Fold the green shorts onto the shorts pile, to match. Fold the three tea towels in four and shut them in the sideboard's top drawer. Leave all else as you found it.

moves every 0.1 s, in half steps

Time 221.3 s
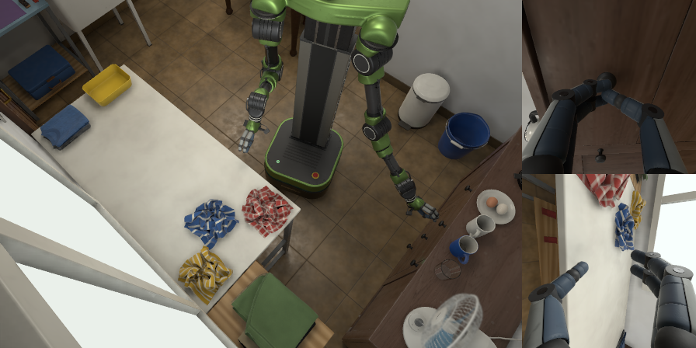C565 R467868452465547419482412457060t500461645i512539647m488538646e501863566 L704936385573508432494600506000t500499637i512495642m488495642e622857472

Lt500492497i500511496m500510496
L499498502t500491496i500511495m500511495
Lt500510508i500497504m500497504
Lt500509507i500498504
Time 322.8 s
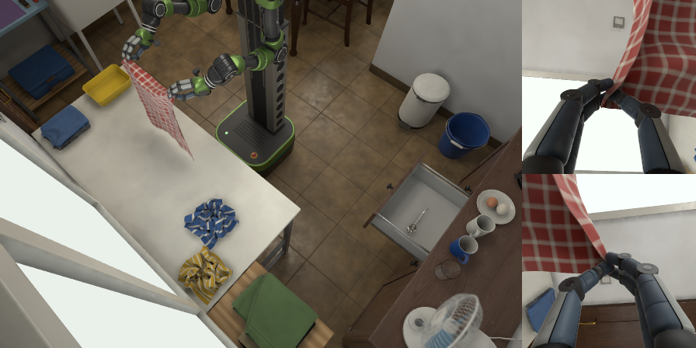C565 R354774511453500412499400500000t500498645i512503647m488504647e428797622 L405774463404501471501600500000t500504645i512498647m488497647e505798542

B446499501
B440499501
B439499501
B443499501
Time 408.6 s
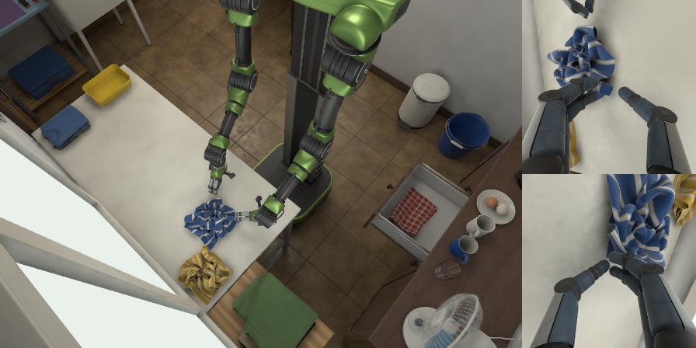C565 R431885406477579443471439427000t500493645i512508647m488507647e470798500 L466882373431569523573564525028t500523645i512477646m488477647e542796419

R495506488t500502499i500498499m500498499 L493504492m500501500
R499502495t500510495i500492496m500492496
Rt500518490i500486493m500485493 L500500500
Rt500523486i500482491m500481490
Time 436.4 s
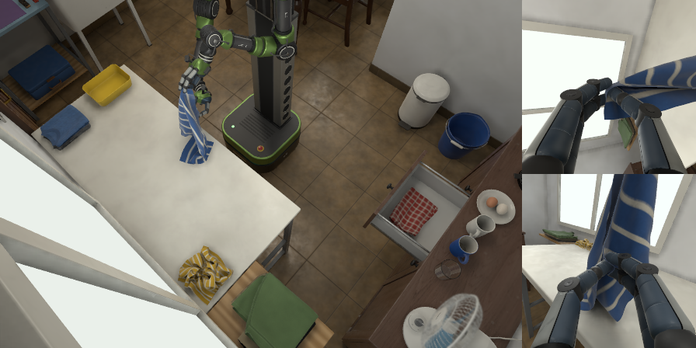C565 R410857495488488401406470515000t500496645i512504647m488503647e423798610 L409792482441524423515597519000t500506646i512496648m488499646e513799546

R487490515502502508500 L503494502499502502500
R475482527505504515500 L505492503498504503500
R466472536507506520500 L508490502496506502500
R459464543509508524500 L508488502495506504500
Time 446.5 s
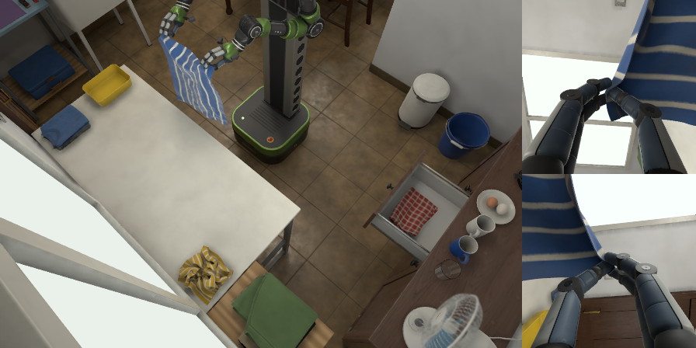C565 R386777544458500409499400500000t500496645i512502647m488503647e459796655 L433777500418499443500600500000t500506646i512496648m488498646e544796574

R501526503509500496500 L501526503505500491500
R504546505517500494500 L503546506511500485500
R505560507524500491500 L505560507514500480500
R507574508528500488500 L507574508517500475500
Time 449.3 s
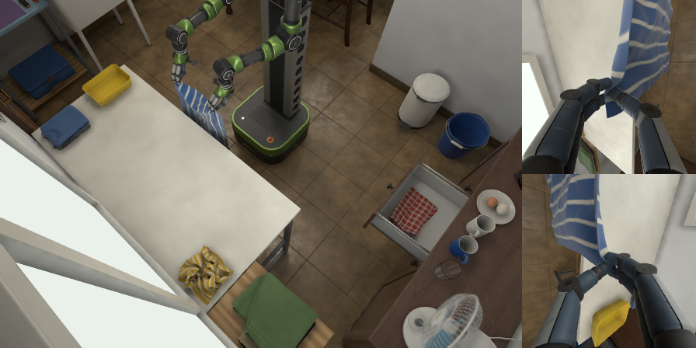C565 R383850541472576442468435431000t500497644i512503647m488504648e441799633 L430850497447577463563564544000t500505646i512496648m488498647e520799558

hold
B501500500
B506500500
B515500500
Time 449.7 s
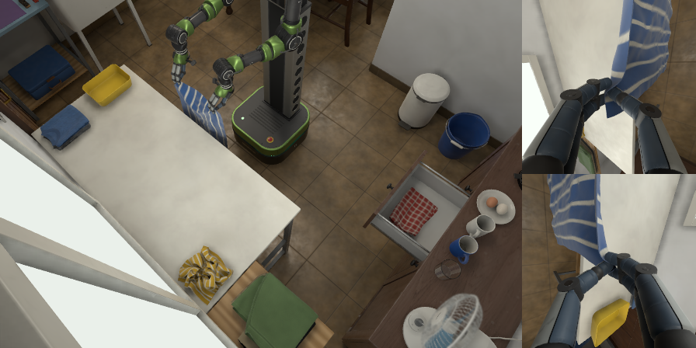C565 R382850541472576441468435431000t500497644i512503647m488504648e441799632 L430850497447576463563564544000t500505646i512496648m488498647e519799558

B524500500
B532500500
B539500501
B545500501
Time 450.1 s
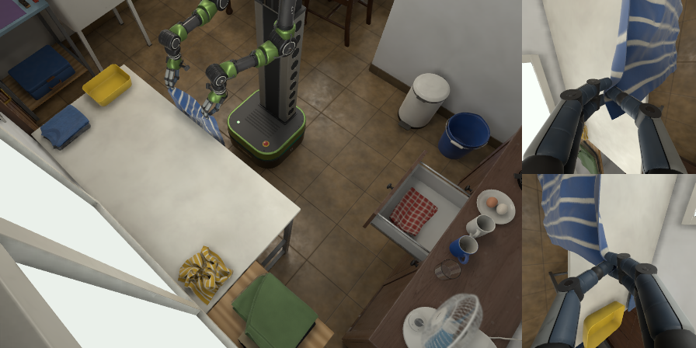C565 R374850531472576441468435431000t500497644i512503647m488504648e432799622 L421850487447576463563565544000t500505646i512496648m488498647e511799548

B549501500
B553501500
B556500501
B557500501
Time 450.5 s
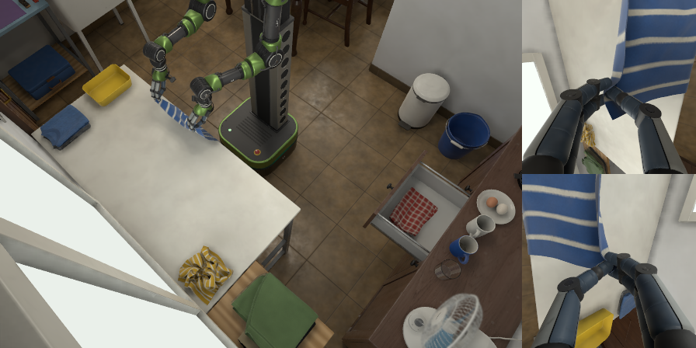C565 R358850514472576441468435431000t500497644i512503647m488504648e416799606 L406850470447577463563564544000t500505646i512496648m488498647e495799531

B557500500
B555500500
B552500501
B548501501
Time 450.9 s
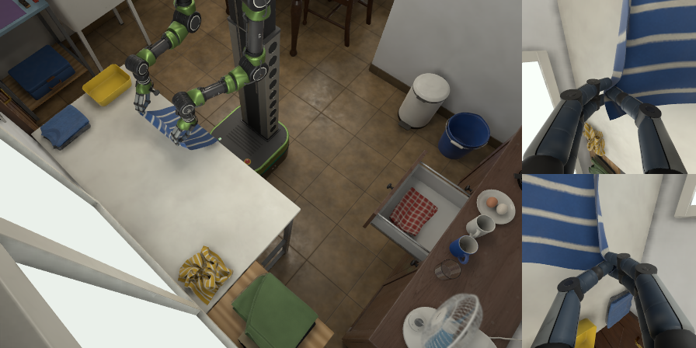C565 R342850496473576442468435431000t500497644i512503647m488504648e400799588 L389850452448577463563564544000t500505646i512496648m488498647e479799514

B543500500
B536500500
B529500500
B521501500
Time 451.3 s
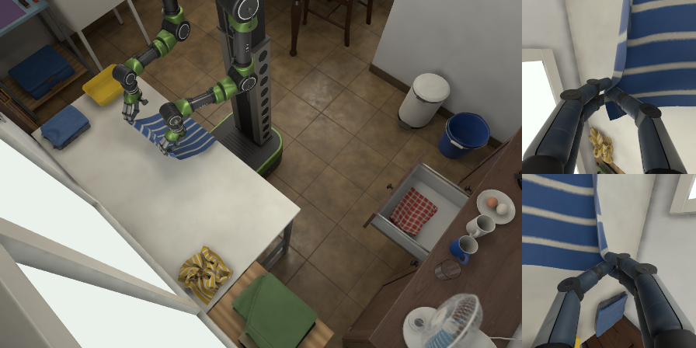C565 R331850484473576441468435431000t500497644i512503647m488504648e390799576 L378850440448577463563564544000t500505646i512496648m488498647e469799502

B512500500
hold
hold
hold
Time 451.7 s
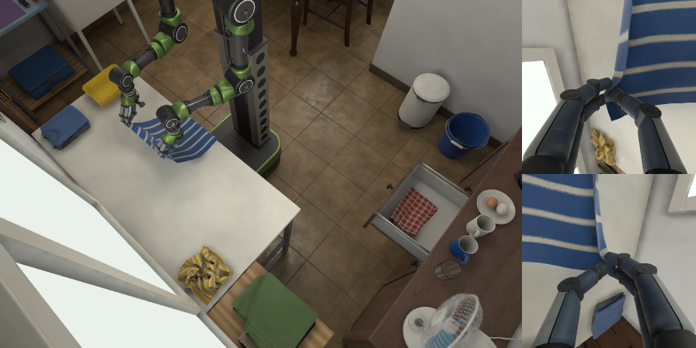C565 R329850482473576441468435431000t500497644i512503647m488504648e388799574 L377850438448577463563564544000t500505646i512496648m488498647e467799500

hold
hold
hold
hold
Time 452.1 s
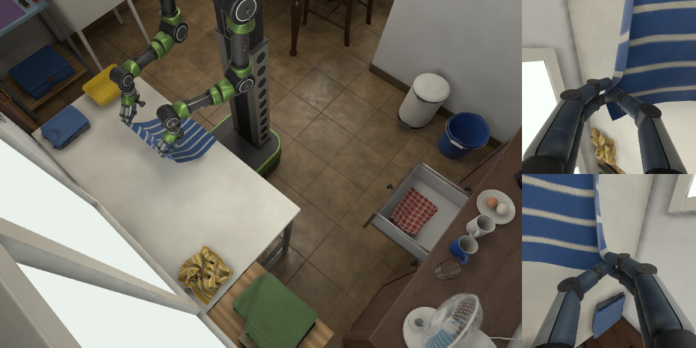C565 R329850482473576441468435431000t500497644i512503647m488504648e387799574 L377850438448577463563564544000t500505646i512496648m488498647e466799500

hold
hold
hold
hold
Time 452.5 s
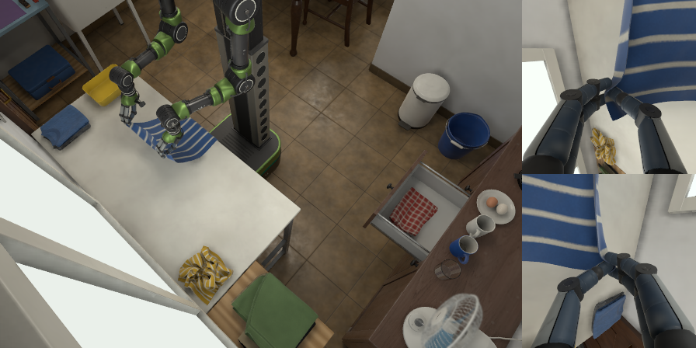C565 R329850482473576441468435431000t500497644i512503647m488504648e387799574 L377850438448577463563564544000t500505646i512496648m488498647e466799500

hold
hold
hold
hold
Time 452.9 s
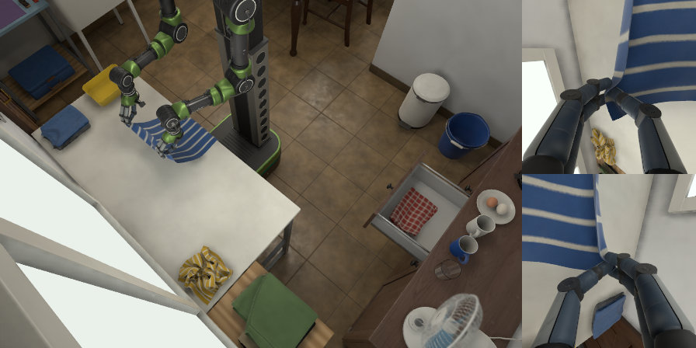C565 R329850482473576441468435431000t500497644i512503647m488504648e387799574 L377850438448577463563564544000t500505646i512496648m488498647e466799500

R498504499 L498504499
R493510496 L494510494501500498500
R485520489503500499500 L486520488
R478526483504500498500 L480526482502500497500
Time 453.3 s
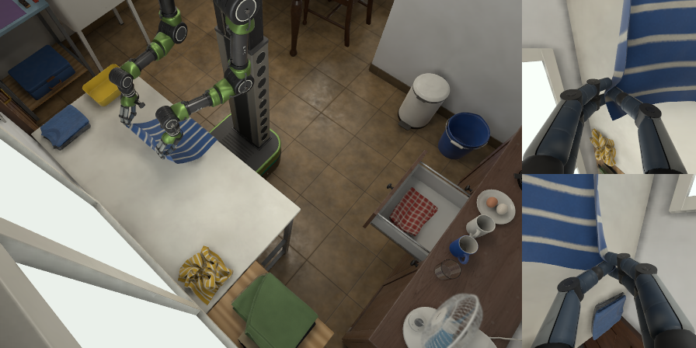C565 R328852481473576442468435431000t500497644i512503647m488504648e386799573 L376852437448577463563564544000t500505645i512496648m488498647e465799499

R474532478505500499500 L474532478502500497500
R471534474505500499500 L471534474502500497500
R469534473505500499500 L469534473502500497500
R468532472504500498500 L470532471503500495500
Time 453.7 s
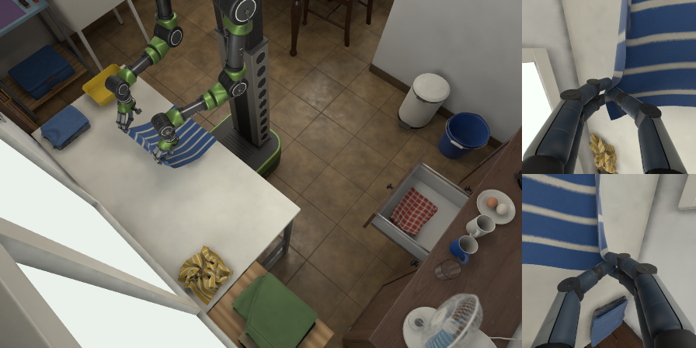C565 R323858477474578444467438429000t500497644i512503647m488504648e382798566 L371858433450579464564562545000t500505645i512496648m488498647e459798494

R468530472504500498500 L469530470
R469528470504500498500 L467528469505502496500
R469526470506500497500 L465526468
R468524468 L466524467505500496500
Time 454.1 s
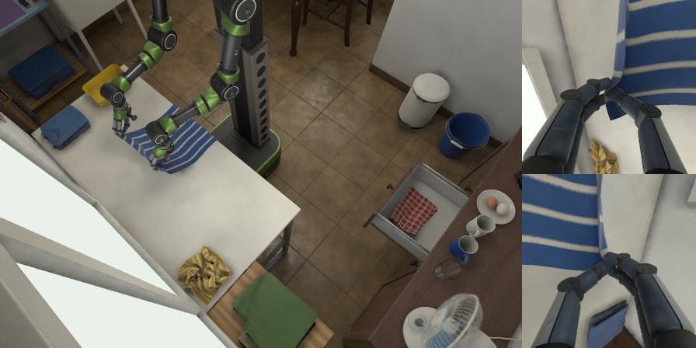C565 R317863472475580446466440427000t500497644i512503647m488504648e376796558 L365863427451581466566559546000t500505645i512496648m488498647e450795488

R468522468505500499500 L466522467
R468520468 L467520465502500497500
R468518468503502499500 L467518465
R468514468 L467516465
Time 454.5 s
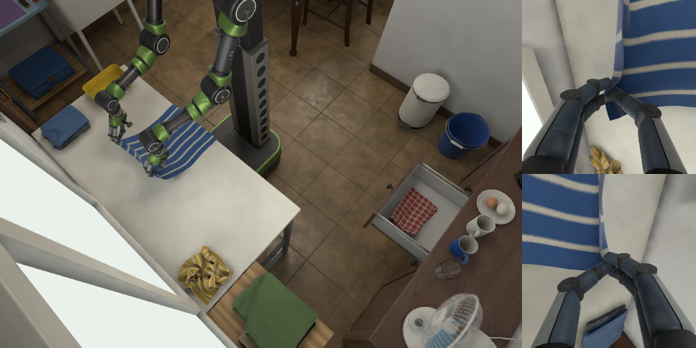C565 R312867466476582448466442426000t500497644i512503647m488504648e370792550 L359867421453582467567557547000t500505645i512496648m488498647e442792481

R468512468 L469512466
R471510470 L471510470
R477508475 L475506474
R484504484 L481504480
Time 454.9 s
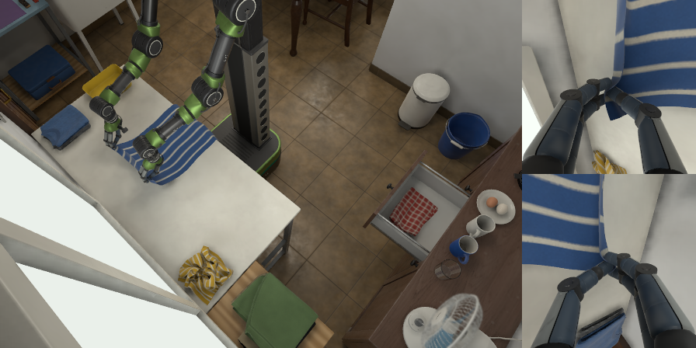C565 R307869460475582448465443426000t500497644i512503647m488504648e364788543 L354869416453582467567557547000t500505645i512496648m488498647e434787475

R492500491
hold
R500498500
L502498501
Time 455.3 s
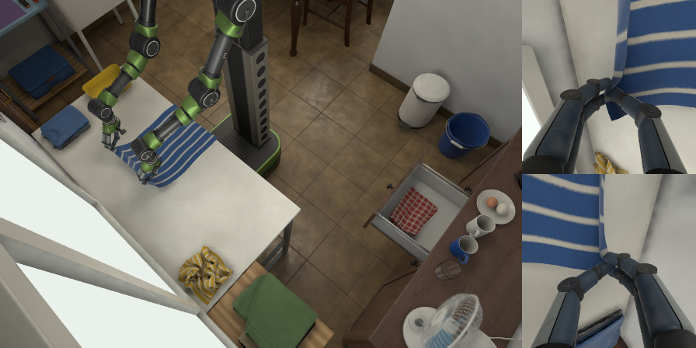C565 R305869459475582448465443426000t500497644i512503647m488504648e362787541 L352869414453582467567557547000t500505645i512496648m488498647e432786474

hold
hold
R507492508 L507492508
R513482517 L513482517
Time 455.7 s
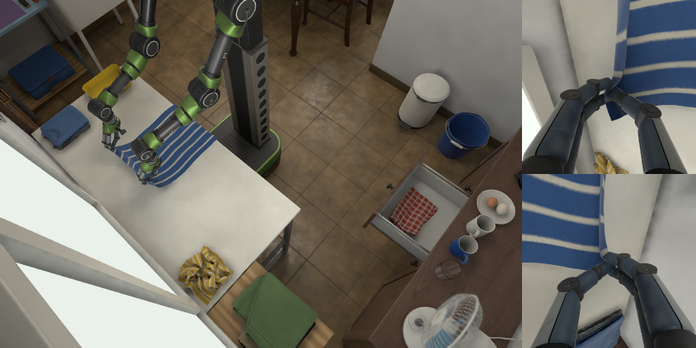C565 R305869459475582448465443426000t500497644i512503647m488504648e363787541 L352869414453582467567557547000t500505645i512496648m488498647e432786474

R524472527500498500500 L524470530
R532462537 L533462540
R539458548 L541458549
R544458553 L547458555
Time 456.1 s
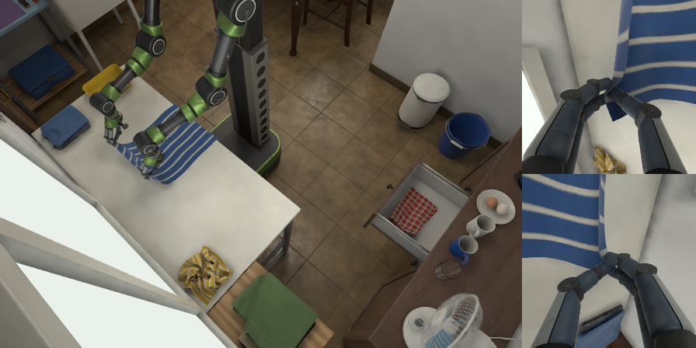C565 R310864464476582448466443426000t500497644i512503647m488504648e368792549 L357864420453582467567557547000t500505645i512496648m488498647e440791480

R546464556 L549464558
R549472558 L551472559
R552480562497500501500 L553480560499500502500
R554484563 L554484563498500503500
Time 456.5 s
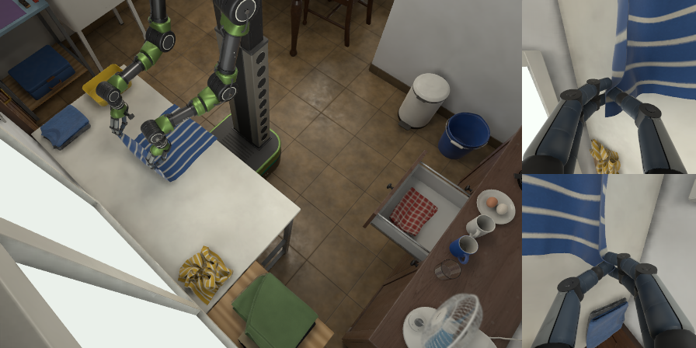C565 R317859474476582448466442426000t500497644i512503647m488504648e376796559 L365859429453582467567558547000t500505645i512496648m488498647e451796489

R557488565495500501500 L557488565497500505500
R557488565 L559490566
R558492568496500502500 L559492566498500503500
R558492568496500502500 L557494565498500503500
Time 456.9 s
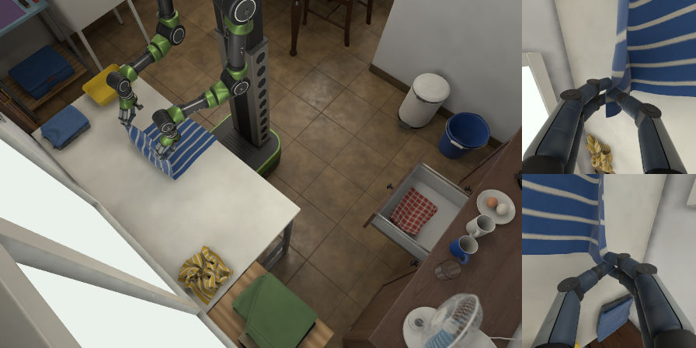C565 R327857485475580446466440427000t500497644i512503647m488504648e386799572 L374857440451580466566560546000t500505645i512496648m488498647e463798498

R557498565496500502500 L557496565497500505500
R555500564495500501500 L556500562497500505500
R555506564495500501500 L557506565497500505500
R557514565495500501500 L556514562497500505500
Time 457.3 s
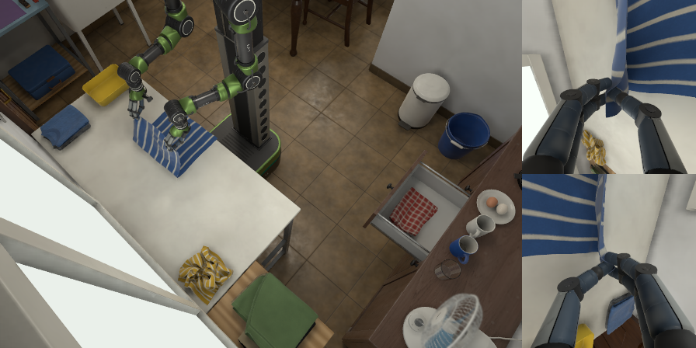C565 R336857496474578444467438429000t500497644i512503647m488504648e395799585 L384857451449578465564562545000t500505645i512496648m488498647e476799506

R556522562494500503500 L555522564497500505500
R556528562 L556528562497500505500
R554532563496498502500 L556532562497500505500
R552536562496500502500 L555536561497500505500
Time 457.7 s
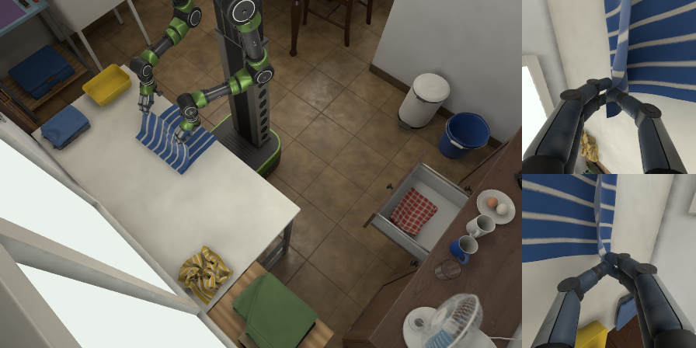C565 R345861506473576441468436431000t500497644i512503647m488504648e403796597 L393861461447576463562565544000t500505645i512496648m488498647e489797511

R552538562494500503500 L551538559497500505500
R551540559494500503500 L549540558497500505500
R548542557 L549542556
R546546556496500502500 L547546555497500505500
